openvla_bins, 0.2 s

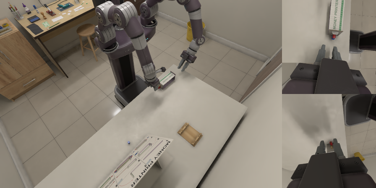R 89 -47 972, 22 43 88, -62 -64 46, 30. L 297 -189 1054, -35 74 57, -62 -64 46, 26. Base. Camera 863, -6 -55 -83

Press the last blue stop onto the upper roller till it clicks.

127 129 128 128 129 128 81 128 128 128 128 128 128 70 128 128 128
